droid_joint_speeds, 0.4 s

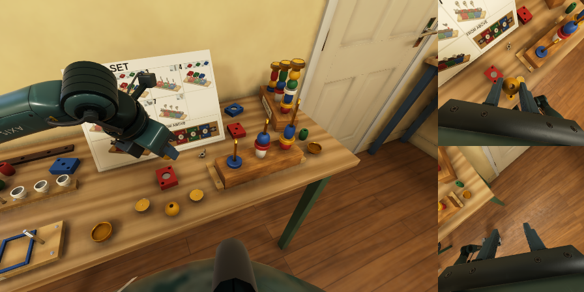R joints 117 83 -92 90 -89 101 6, 423 -521 301, 25 0 -97, 0 -100 0, 51. L joints 76 52 -70 130 -110 83 46, 423 139 177, 39 -22 -90, -49 -87 0, 34. Torso joints 420. Base. Camera 111 4 501, 71 4 -70, 5 -100 0

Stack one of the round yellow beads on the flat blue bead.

[0.00, 0.00, 0.00, 0.00, 0.00, 0.00, 0.00, 0.53, 0.15, -0.81, -0.07, -0.53, -0.07, 0.13, 0.06, 0.74, -0.001, 0.000, 0.000, 0.000]
